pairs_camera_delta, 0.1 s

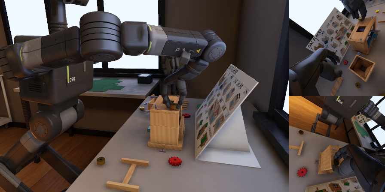R 102 30 656, 2 96 27, -74 -17 65, 19, tips 15 31 124, 24 64 125, 6 65 125, -10 40 64, -21 39 58. L 124 -118 962, 2 96 28, -68 -19 71, 26, tips 15 -26 124, 24 -67 125, 6 -67 125, -10 -40 66, -22 -39 59. Base. Camera 377, -2 -96 -28

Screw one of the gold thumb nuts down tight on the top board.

R: position x=+0 y=-1 z=+0 rotation rx=+0.7 ry=+29.5 rz=+8.4 grip=-15 thumb thumb_x=+2 thumb_y=+15 thumb_z=-4 index index_x=-1 index_y=-7 index_z=-2 middle middle_x=+0 middle_y=-9 middle_z=-4 ring ring_x=+0 ring_y=+0 ring_z=-3 little little_x=+1 little_y=+1 little_z=-3 | L: position x=+0 y=-1 z=+0 grip=+1 thumb thumb_x=+0 thumb_y=+0 thumb_z=+0 index index_x=+0 index_y=+1 index_z=+0 middle middle_x=+0 middle_y=+0 middle_z=+0 ring ring_x=+0 ring_y=+0 ring_z=+0 little little_x=+0 little_y=+0 little_z=+0 | base forward=+0 left=+0 turn_left=+0.0
